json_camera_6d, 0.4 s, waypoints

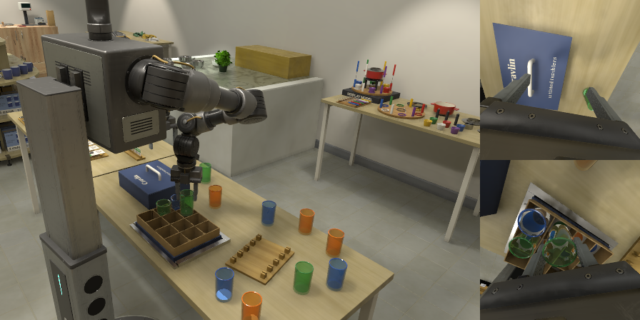R -201 139 1437, -5 91 41, 100 7 -3, 53. L -348 -75 1724, -4 91 41, 79 -22 57, 110. Base. Camera 1654, 4 -91 -41
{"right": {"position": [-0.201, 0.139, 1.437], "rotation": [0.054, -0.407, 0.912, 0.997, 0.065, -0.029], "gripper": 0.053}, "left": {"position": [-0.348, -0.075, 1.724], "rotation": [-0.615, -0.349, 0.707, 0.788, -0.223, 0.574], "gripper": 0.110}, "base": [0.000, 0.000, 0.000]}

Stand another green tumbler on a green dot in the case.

{"right": {"position": [-0.203, 0.182, 1.457], "rotation": [0.056, -0.417, 0.907, 0.997, 0.064, -0.032], "gripper": 0.047}, "left": {"position": [-0.348, -0.075, 1.724], "rotation": [-0.611, -0.356, 0.707, 0.790, -0.217, 0.573], "gripper": 0.110}, "base": [0.000, 0.000, 0.000]}
